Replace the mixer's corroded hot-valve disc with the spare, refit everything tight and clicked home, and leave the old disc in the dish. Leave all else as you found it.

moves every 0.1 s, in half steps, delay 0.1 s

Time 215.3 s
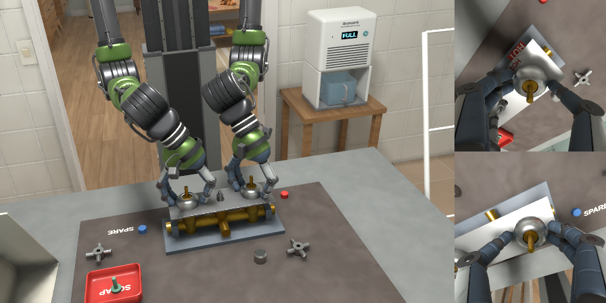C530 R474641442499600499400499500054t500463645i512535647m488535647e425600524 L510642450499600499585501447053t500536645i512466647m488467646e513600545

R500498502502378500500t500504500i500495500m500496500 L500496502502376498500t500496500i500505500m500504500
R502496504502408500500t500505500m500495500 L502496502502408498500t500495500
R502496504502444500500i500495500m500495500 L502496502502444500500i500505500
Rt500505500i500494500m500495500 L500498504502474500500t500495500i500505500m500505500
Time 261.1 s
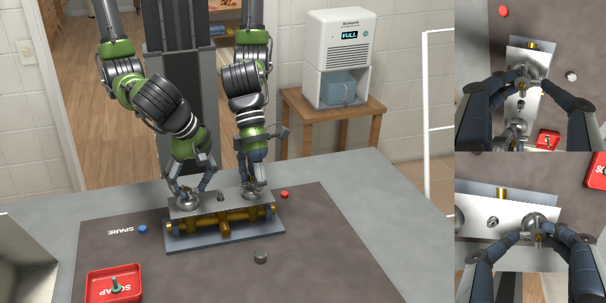C530 R476636444492600496411491456031t500476645i512525646m488524646e430596515 L511636447500600508528508404031t500524645i512475646m488476646e515599544

Rt500498500i500502500m500502500 Lt500502500i500498500m500498500
Rt500497500i500503500m500503500 Lt500503500i500496500m500497500
Rt500496500i500504500m500504500 Lt500504500i500495500m500496500
Rt500493500i500507500m500507500 Lt500506500i500492501m500493501
Ri500507500m500508500 Lt500505500i500492501m500492501
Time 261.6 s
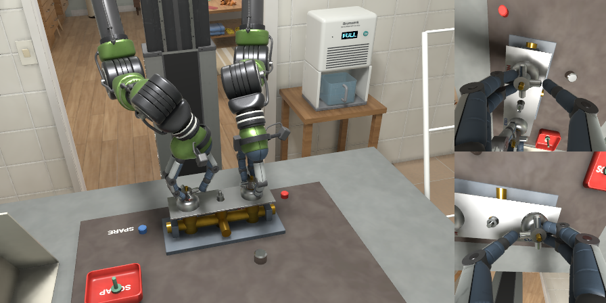C530 R476636443492600496411491456038t500472645i512528646m488527646e430596515 L511636447500600508528508404039t500529645i512472646m488473646e515599544

Ri500507501m500508501 Lt500504500i500492501m500491501
Ri500506501m500507501 Li500493501m500492501
R498496502m500506501 L500496504m500492501
R498482502 L500484504i500495501
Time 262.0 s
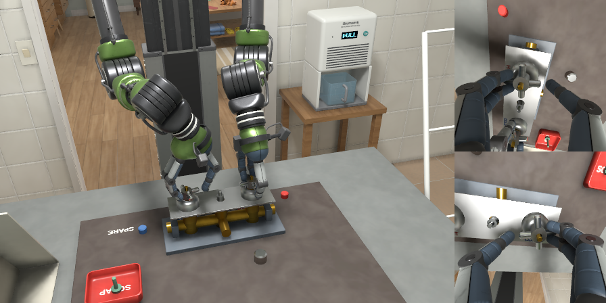C530 R477636444492600496411491456049t500467645i512533647m488533646e430596515 L511636447500600508528508404048t500533645i512466646m488468646e515599544

R498466502t500503501i500498500m500498501 L500466504t500499500i500501500m500499500
R494454502500508500500t500504501i500495500m500496500 L500452494t500496499i500504499m500505499
R486452503500518498500m500495500 L501448482t500489498i500511498m500512498
R472460503500534498500t500502500i500495500m500494500 L502462460t500483496i500514497m500515497
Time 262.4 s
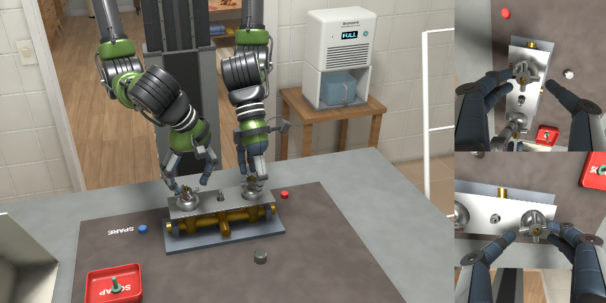C530 R476630444492600496410491458046t500470646i512532647m488533647e430595515 L511630447500600508528508404047t500531645i512466646m488467646e515599542

R458472502500548498500t500504499i500497499m500497499 L504486442t500503501i500501500m500500501
R450484504500560498500t500509497i500493498m500493498 L505514428498498502500
R446492504500566498500t500499500i500499500m500498500 L507540424i500494502
R444500504500568498500t500497501 L507568428
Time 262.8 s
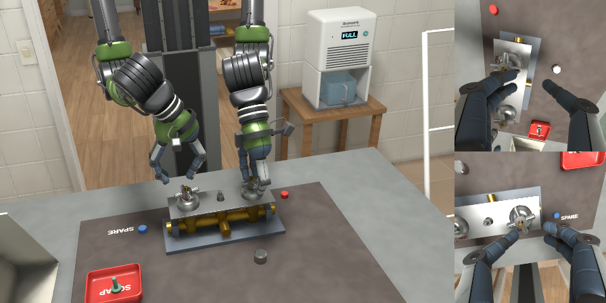C530 R469626444493600498401493487034t500476644i512527646m488527646e427597518 L512629436499600508529508404041t500529645i512471646m488471647e515595533

R444508504500570498500 L507590432498498502500
R446526506500570498500 L506602440
R446546506500568500500 L506600446
R446576504500568500500 L504582458
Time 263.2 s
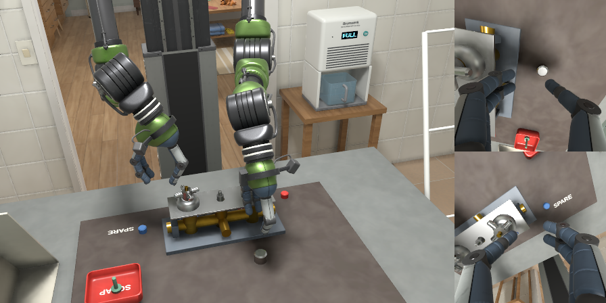C530 R460627444494600502403494524039t500471646i512528647m488528647e421601525 L513642425498600508529508405046t500532645i512469647m488470647e515588524

R444598504500566500500 L503558472
R446612506500566502500 L501532486
R450610506498560502500
R460590504498550502500
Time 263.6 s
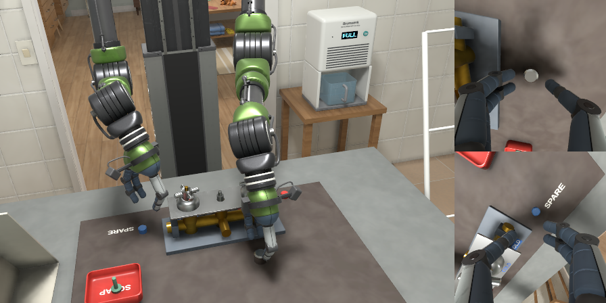C530 R450643444496600505421494561040t500471646i512528647m488528647e417604535 L514654419498600508529508405046t500532645i512469647m488470647e515583517

R472566505498536502500
R486536503
R494516502
hold
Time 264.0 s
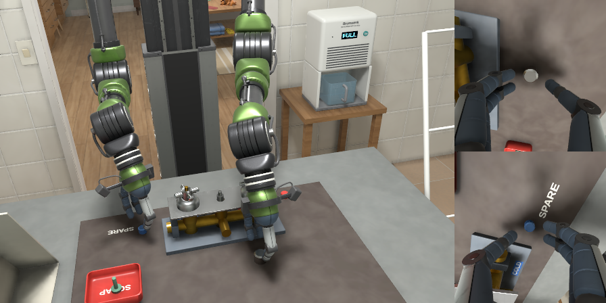C530 R444657445496600506439493579040t500471646i512528647m488528647e415605540 L513655418498600507529507405046t500532645i512469647m488470647e515583517

hold
hold
L502512504498498500500
L502526504498498502500
R500498502500502500500 L502534504
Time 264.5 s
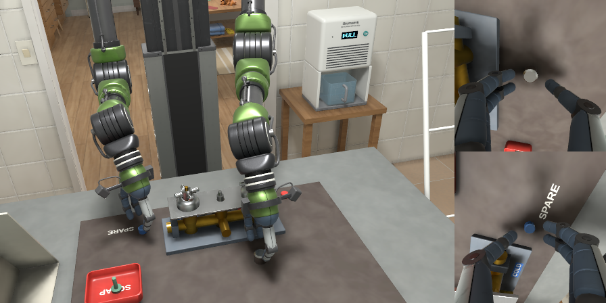C530 R444657445496600505439493579040t500471646i512528647m488528647e415605540 L514655418498600507530507405046t500532645i512469647m488470647e515583517

L500532502
L500526502
L500518502
hold
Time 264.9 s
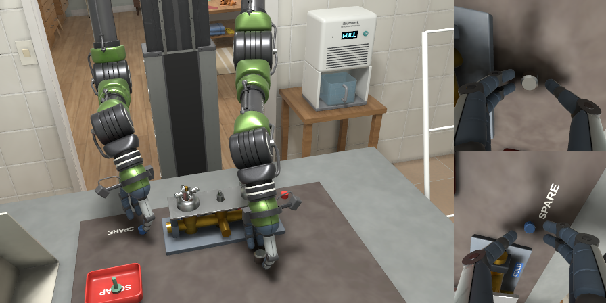C530 R444657445496600505440493579040t500471646i512528647m488528647e415605540 L514661419497600507530507405046t500532645i512469647m488470647e515581515

hold
hold
Lt500496500i500504500m500505500
Lt500488500i500512500m500513500
Li500512500
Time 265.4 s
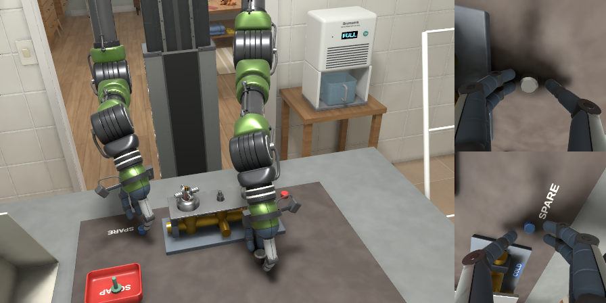C530 R444657445496600505440493579040t500471646i512528647m488528647e415605540 L514663418497600506530507405045t500531645i512469647m488470647e515581515

Lt500488500i500512500m500513500
Lt500495500i500506500m500506500
Lt500500501i500506500m500501499
Lt500497499i500502499m500505498
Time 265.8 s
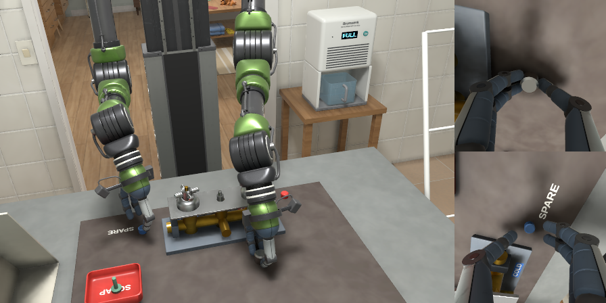C530 R444657445496600505440493579040t500471646i512528647m488528647e415605540 L514663418497600506530507405021t500520646i512482647m488482648e515581515

Lt500490496i500506497m500509496
Lt500485494i500509496m500512496
Lt500488495i500507497m500509497
Lt500490496i500507498m500509497
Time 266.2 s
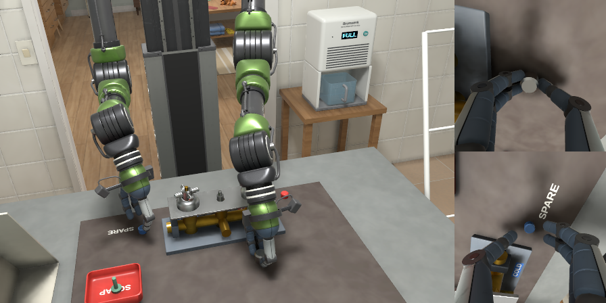C530 R444657445496600505440493579040t500471646i512528647m488528647e415605540 L514663419497600506530507405019t500519645i512483646m488483647e515581515

hold
Lm500510497
hold
hold
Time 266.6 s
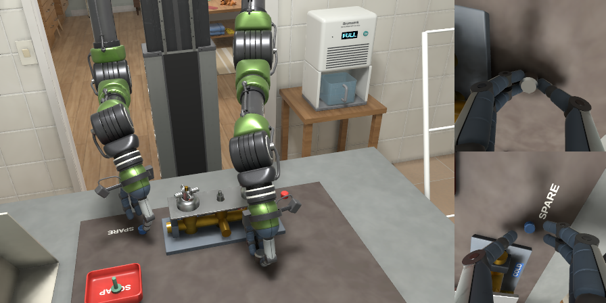C530 R444657445496600505440493579040t500471646i512528647m488528647e415605540 L514663418497600506530507405018t500518645i512483646m488483647e515581515

L500494502
L500486504
L496464510
L487440519500498500500
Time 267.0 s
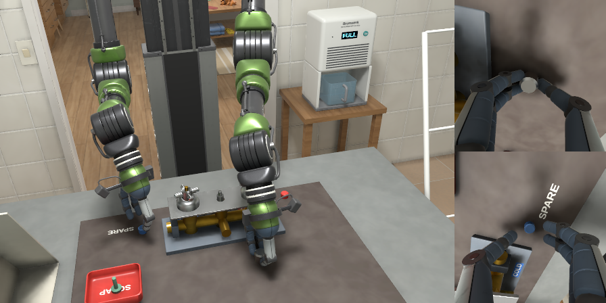C530 R444657445496600505440493579040t500471646i512528647m488528647e415605540 L514662418497600506530507405018t500518645i512483646m488483647e515581515

L472420539500494500500
L458410558500490500500t500490497i500508497
L445406572500486500500t500488496i500510497m500512496
L439404580502486500500t500487495i500511496m500513495
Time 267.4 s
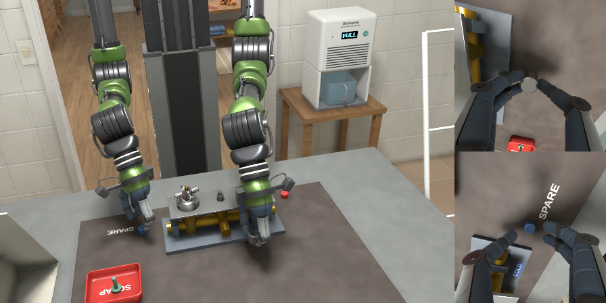C530 R444657445496600505440493579040t500471646i512528647m488528647e415605540 L510650424497600506533506406018t500518645i512483646m488483647e514588524

L435412583502484500500t500486495
L436424585502484500500
L443446576502486500500
R502498502 L456470560502490498500
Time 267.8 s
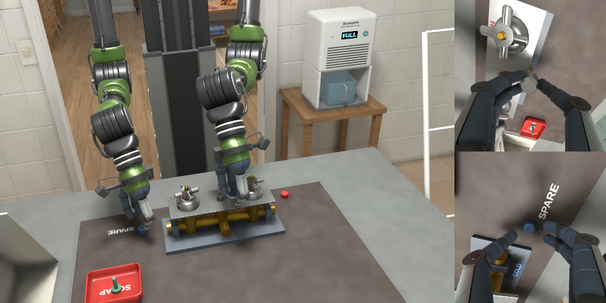C530 R444657445496600505440493579040t500471646i512528647m488528647e415605540 L498634438497600505542506409018t500518645i512483646m488483647e510595534

L470498539
L483520523504496500500t500488496i500509497m500511496
L494520510t500491497i500507498m500509497
hold
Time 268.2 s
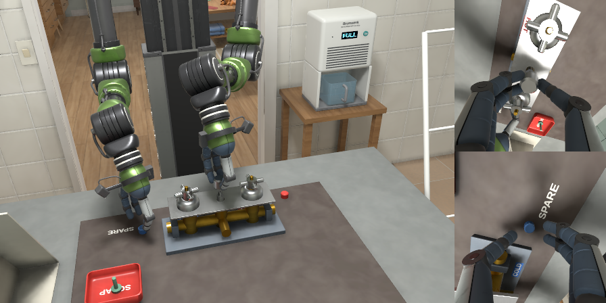C530 R444657445496600505440493579040t500471646i512528647m488528647e415605540 L492632446497600506546506411018t500518645i512483646m488483647e508597539

hold
hold
hold
L502502502
L504506502
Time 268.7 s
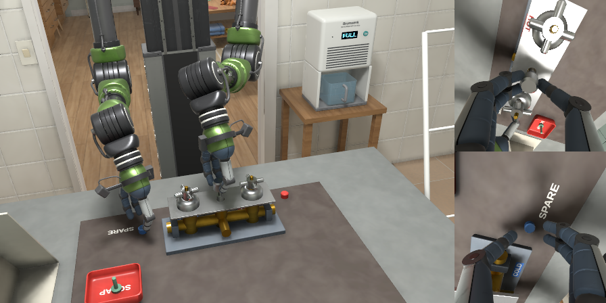C530 R444657445496600505440493579040t500471646i512528647m488528647e415605540 L492634446497600506546507412018t500518645i512483646m488483647e508597539

L504508502
L502508502
L500508502
L500508502
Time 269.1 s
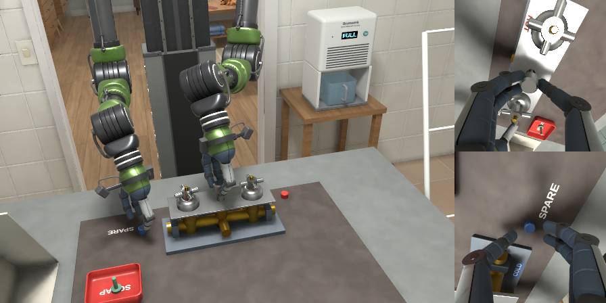C530 R444657445496600505440493579040t500471646i512528647m488528647e415605540 L492636446497600506546507412018t500518645i512483646m488483647e508597540

hold
hold
hold
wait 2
L502506504t500484494i500512495m500514495
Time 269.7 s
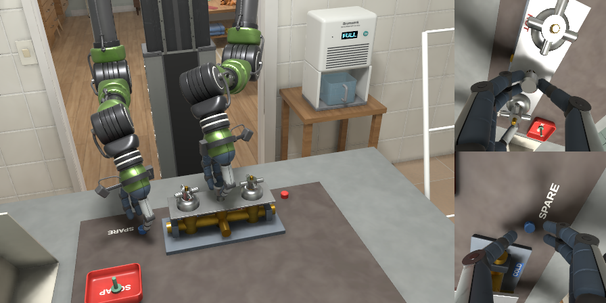C530 R444657445496600505440493579040t500471646i512528647m488528647e415605540 L492637446497600506546507412018t500518645i512483646m488483647e508597540

L502512504t500478490i500518493m500519493
L502516504t500477489m500520492
L500516502i500518493
L500518502t500478490
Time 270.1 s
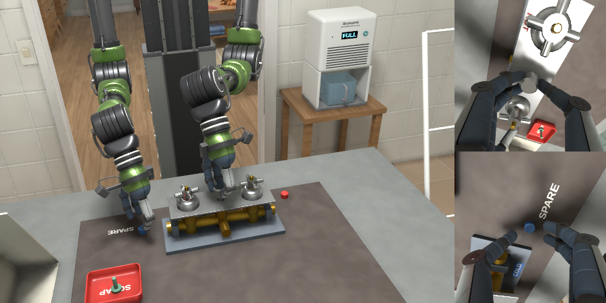C530 R444657445496600505440493579040t500471646i512528647m488528647e415605540 L492639446497600506546507412016t500517644i512484646m488484646e508597540

L500520504t500476488i500520491m500522490
L500522504t500473486i500523490m500525489
L502522504t500471484i500525488m500527487
L500522504t500470484i500524489m500526488
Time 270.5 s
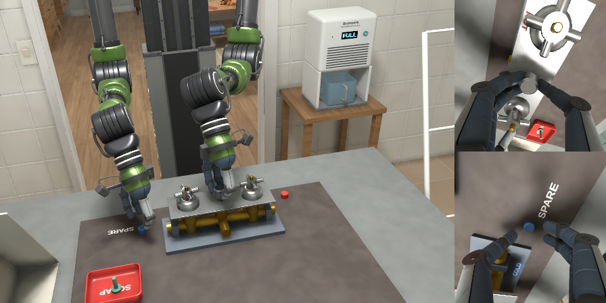C530 R444657445496600505440493579040t500471646i512528647m488528647e415605540 L492639446497600506547507412015t500516643i512484645m488484646e508597540

L500520504
L500510506
L500502506
L500496506
L500494506
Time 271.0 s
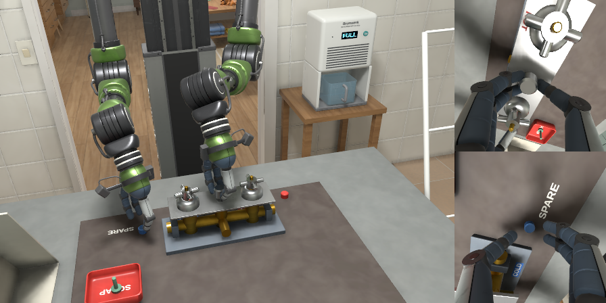C530 R444657445496600505440493579040t500471646i512528647m488528647e415605540 L492639446497600506547507412015t500516643i512484645m488484646e508597540

L500492506
Lt500473486i500523490m500525489
L500492504t500472485
Lt500470484i500524489m500526488
L500492504
hold
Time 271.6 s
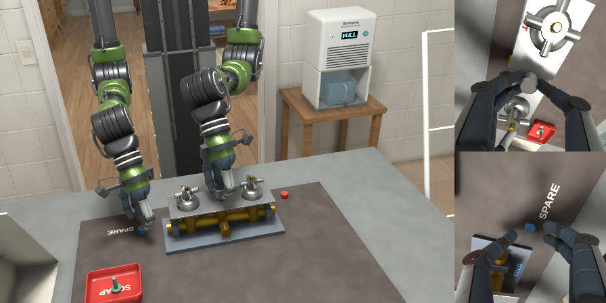C530 R444657445496600505440493579040t500471646i512528647m488528647e415605540 L492639446497600506547507412015t500516644i512484646m488484646e508597540

hold
Lt500484493i500513495m500514495
Lt500499500i500501500m500501500
Lt500501500i500499500m500499500
Lt500502500i500497500m500497500
Lt500502499i500496499m500496499
Lt500505500i500493500m500492500
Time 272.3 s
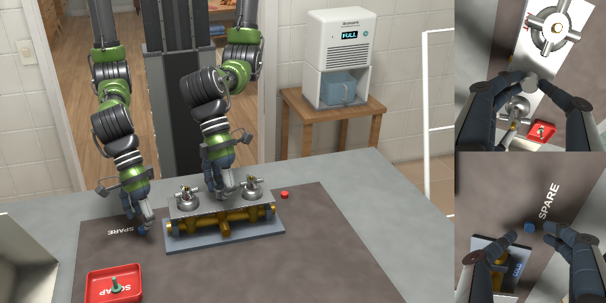C530 R444657445496600505440493579040t500471646i512528647m488528647e415605540 L492639446497600506546507412021t500520645i512482646m488482647e508597540

Lt500507500m500492499
Lt500507501i500495501m500495500
Lt500503501
hold
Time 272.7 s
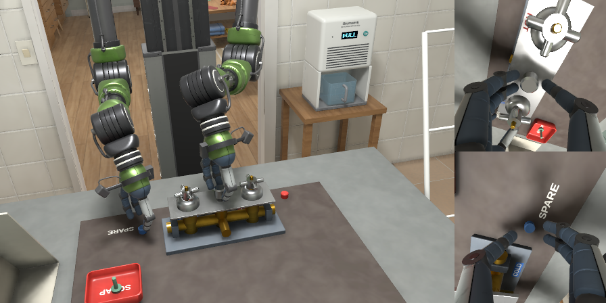C530 R444657445496600505440493579040t500471646i512528647m488528647e415605540 L492638446497600506546507412035t500527645i512475646m488475646e508597540

L502490502t500501500i500497500m500498500
L502472504t500502500
L506454506498498500500
L513444513498496500500
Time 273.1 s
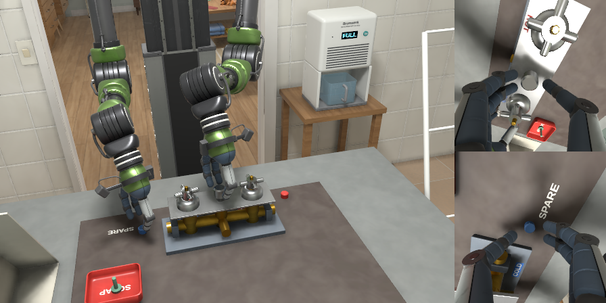C530 R444657445496600505440493579040t500471646i512528647m488528647e415605540 L492637446497600506546507412038t500528645i512473647m488473646e508597540

L535446527500488500500
L560458544500478500500
L582476559500470500500
L589494566500468500500
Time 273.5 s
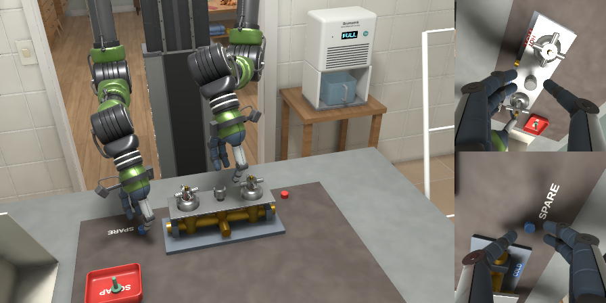C530 R444657445496600505440493579040t500471646i512528647m488528647e415605540 L499627451496600505554506416040t500529645i512472647m488473646e510598542

L591520566502468500500
L587552564502468500500
L582578559502470500500
L576594557500472498500
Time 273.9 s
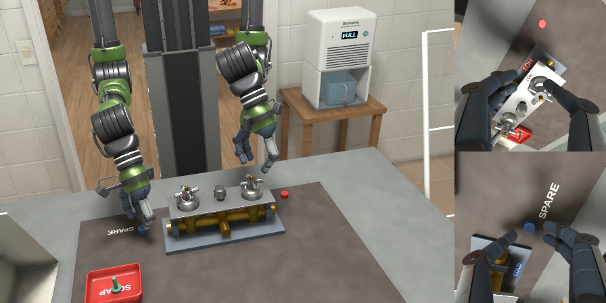C530 R444657445496600505440493579040t500471646i512528647m488528647e415605540 L515632462495600505570507429040t500529645i512472647m488473646e515602552

L574598553500474498500
L570598553500474498500
L562586545500478500500
L547566536498482500500
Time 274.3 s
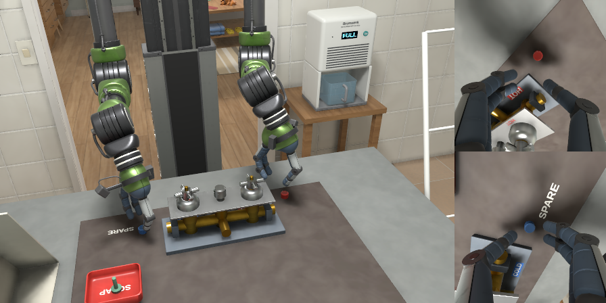C530 R444657445496600505440493579040t500471646i512528647m488528647e415605540 L527647470494600504579507439040t500529645i512472647m488473646e519605564

L531542523
L513522513500494498500
hold
L500500502
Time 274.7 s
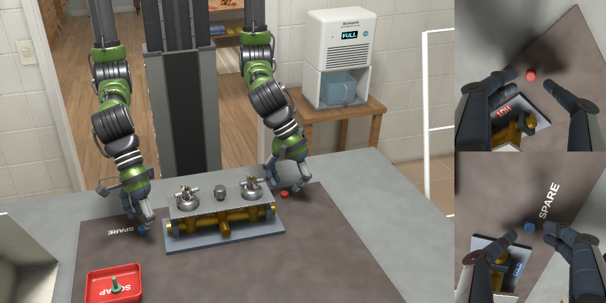C530 R444657445496600505440493579040t500471646i512528647m488528647e415605540 L533657475494600504584507446040t500529645i512472647m488473646e520606569

hold
hold
R500512504 L500510502
R502524504 L500522502500502502500
R502530504 L500528502
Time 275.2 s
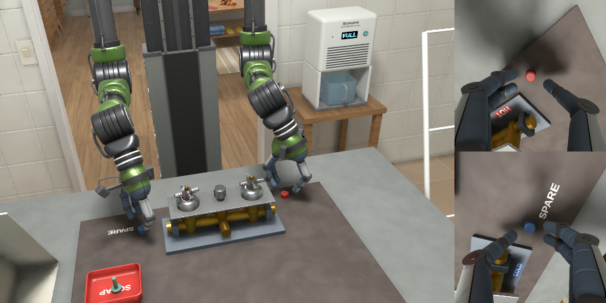C530 R444657445496600505440493579040t500471646i512528647m488528647e415605540 L533657475494600504584507447040t500529645i512472647m488473646e520606569

R500528504 L500526502
R500520502 L500520502
R500516504 L500514502
R500508502 L498508502
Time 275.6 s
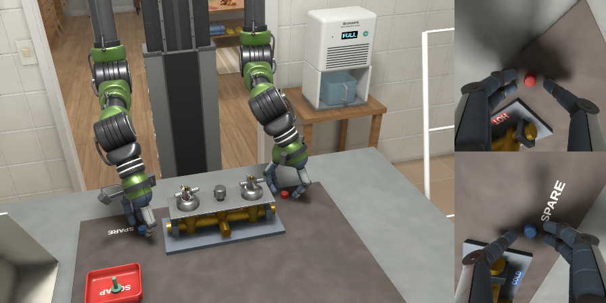C530 R444662445496600506440493579040t500471646i512528647m488528647e415605540 L533662475494600504584508446040t500529645i512472647m488473646e520606569

hold
hold
Rt500504500i500496500m500495500 Lt500497500i500504500m500504500
Rt500505500i500495500 Lt500496500i500505500
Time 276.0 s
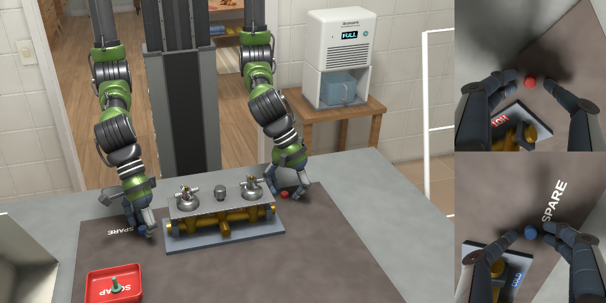C530 R445663445496600505440494579039t500472645i512528647m488528647e415605540 L533663475494600504584507446040t500529645i512472647m488473646e520606569

Ri500495500m500495500 Li500505500m500504500
Rt500505500i500495500m500495500 Lt500496500i500505500m500504500
Rt500505500i500495500m500495500 Lt500496500i500505500m500504500
Rt500506500i500495500m500495500 Li500505500m500504500
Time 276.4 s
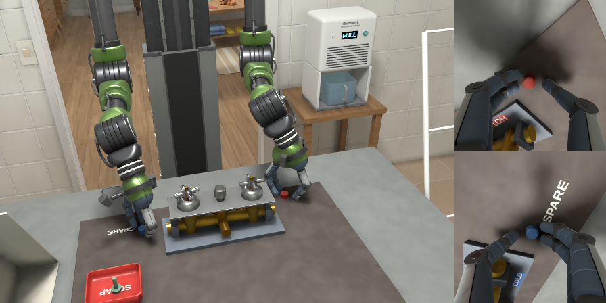C530 R445663445496600505440494579031t500474646i512523647m488522647e415605540 L534663475494600503584507446033t500527645i512477647m488477646e520606569

Rt500506500i500495500m500495500 Lt500496500i500505500m500504500
Rt500506500i500495500m500495500 L498502504t500496500i500505500m500504500
Rt500507499i500495500m500495500 Lt500495500i500505500m500504500
Rt500507499i500495500m500494500 Lt500500501i500505500m500504500
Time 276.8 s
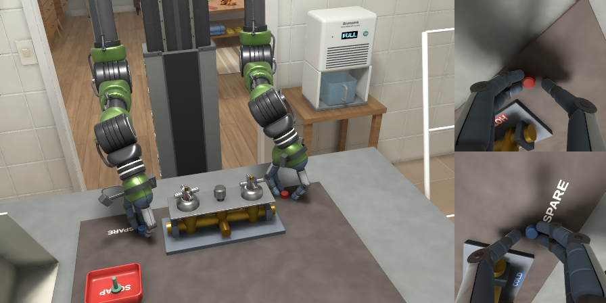C530 R445663445496600505440494579022t500477646i512517647m488516647e415605540 L534663474494600503584507446027t500526645i512483647m488481646e520606569

Rt500507499i500495500m500495500 Lt500501500i500505500m500504500
Rt500506500i500496500 Lt500501500i500504500m500504500
Rt500502499i500499499m500499499 Lm500504500
Rt500507497i500496498m500495498 Lt500499500i500501500m500499500
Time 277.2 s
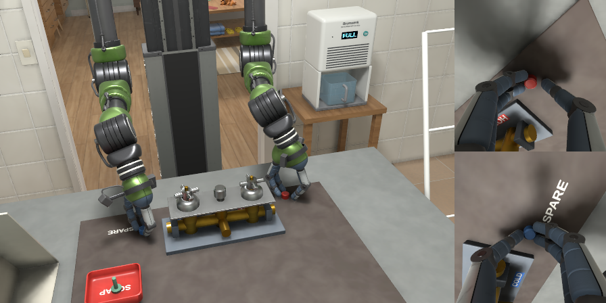C530 R445663445496600505440494579013t500482646i512513647m488512647e415605540 L533663475494600503584507446022t500526646i512488647m488486646e520606569

Rt500513494i500492496m500491496 Lt500494499i500503499m500502499
Rt500516493i500489495m500489495 Lt500489497i500507497m500505498
Rt500514494m500489495 Lt500484495i500511495m500510496
Rt500513495 Lt500486495i500510496m500510496
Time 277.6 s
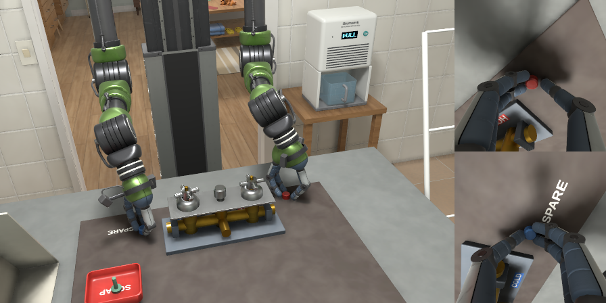C530 R445663445496600505440494579010t500484645i512512646m488511646e415605540 L533663475494600503584507446019t500525645i512490646m488487646e520606569

Lm500509497
Lt500490497m500509497
Li500508497
hold
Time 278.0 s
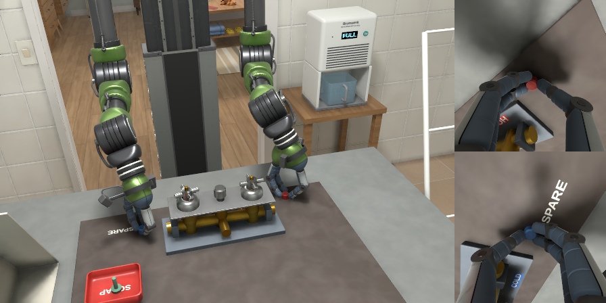C530 R445663445496600505440493579009t500485644i512511646m488510646e415605540 L533663475494600504584507446009t500518643i512494645m488490645e520606569

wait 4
L498500500
hold
hold
L500500502
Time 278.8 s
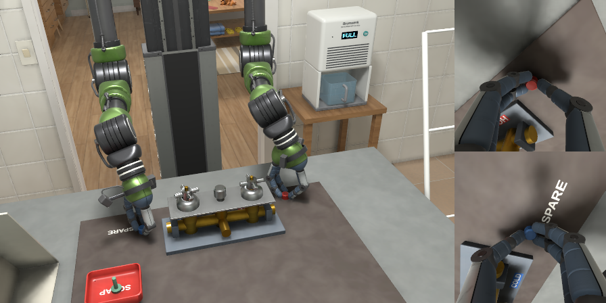C530 R445663445496600505440493579009t500485644i512511646m488510646e415605540 L533663475494600504584507446009t500518644i512494645m488490645e520606569

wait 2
R500496502 L500496502
R500488502500498500500 L500490502
R506462502500496500500 L496468498
R516434501500494500500 L490444492
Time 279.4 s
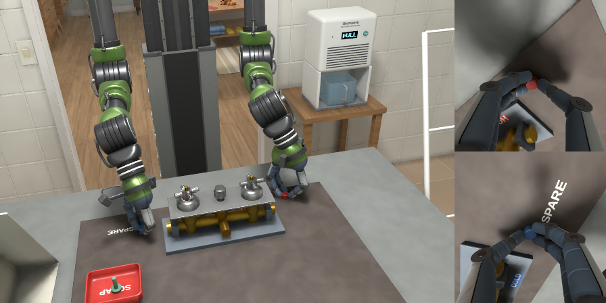C530 R445663445496600506439493579009t500485644i512511646m488510646e415605540 L533663475494600504584507446009t500518644i512494645m488490645e520606569

R536408497500488500500 L479420479
R554394496500482500500 L467406467
R568384493500478500500 L458400456
R574384495500476500500 L452400450
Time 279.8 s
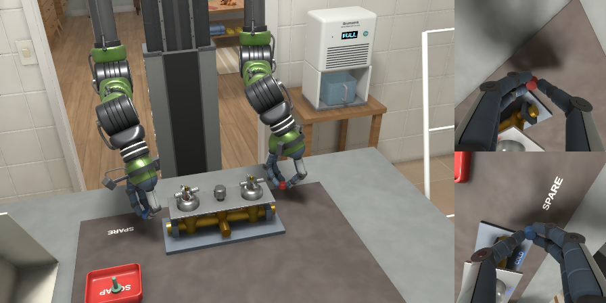C530 R450649445495600505434493575009t500485644i512511646m488510646e417605537 L530651471494600503584507446009t500518644i512494645m488490645e519605565

R582388493500472500500 L446404444500500500500
R586400494502470500500 L442410442
R580428493502472500500 L440418440
R568458495502478500500 L442432442m500510496
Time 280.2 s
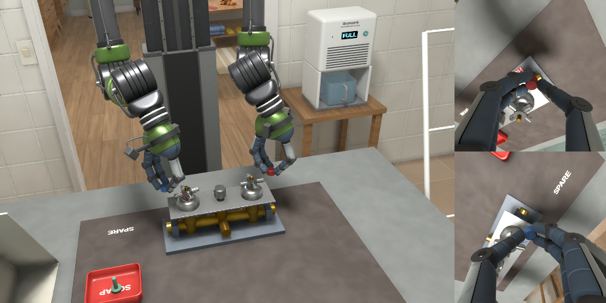C530 R464630443494600504423493563009t500485644i512511646m488510646e423602528 L521634461494600503584507446009t500518644i512494645m488490645e517602552

R546494498500484500500 L452454450
R526516501 L463478462
R512520502500496498500 L477502479
L486518489
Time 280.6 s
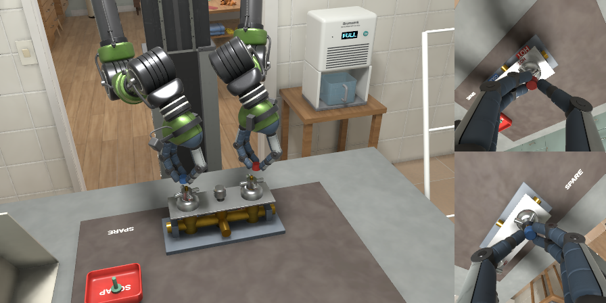C530 R473626442493600504417492555009t500485644i512511646m488510646e427599523 L513625452494600504584507446009t500518644i512494645m488490645e513598540

L494520498
hold
hold
hold
